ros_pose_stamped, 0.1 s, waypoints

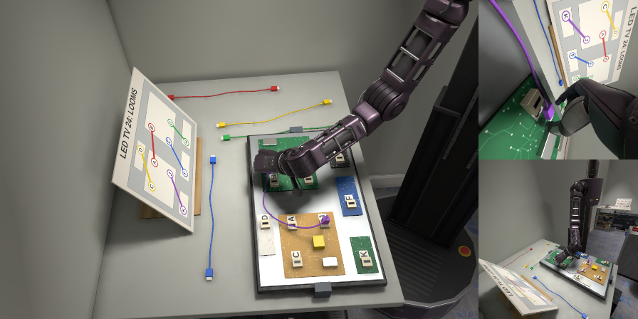R 377 -469 65, -54 -28 -79, 46 -89 0, 22, tips 11 15 105, 13 62 105, 5 36 60, -9 35 51, -18 34 47. Base. Camera 1019 -71 1040, -50 -38 -78, -55 83 -6
pose: {position: {x: 0.3770, y: -0.4686, z: 0.0646}, orientation: {x: 0.919, y: 0.227, z: -0.314, w: 0.076}}
gripper: {position: 0.0217}
thumb: {thumb_x: 0.0115, thumb_y: 0.0150, thumb_z: 0.1046}
index: {index_x: 0.0131, index_y: 0.0624, index_z: 0.1055}
middle: {middle_x: 0.0051, middle_y: 0.0362, middle_z: 0.0600}
ring: {ring_x: -0.0088, ring_y: 0.0348, ring_z: 0.0512}
little: {little_x: -0.0182, little_y: 0.0337, little_z: 0.0468}
base: {forward: 0.0000, left: 0.0000, turn_left: 0.000}

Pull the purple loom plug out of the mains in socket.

pose: {position: {x: 0.3768, y: -0.4685, z: 0.0650}, orientation: {x: 0.919, y: 0.227, z: -0.314, w: 0.076}}
gripper: {position: 0.0185}
thumb: {thumb_x: 0.0120, thumb_y: 0.0168, thumb_z: 0.1046}
index: {index_x: 0.0132, index_y: 0.0610, index_z: 0.1058}
middle: {middle_x: 0.0050, middle_y: 0.0366, middle_z: 0.0615}
ring: {ring_x: -0.0088, ring_y: 0.0343, ring_z: 0.0544}
little: {little_x: -0.0175, little_y: 0.0335, little_z: 0.0485}
base: {forward: -0.0001, left: -0.0010, turn_left: 0.001}
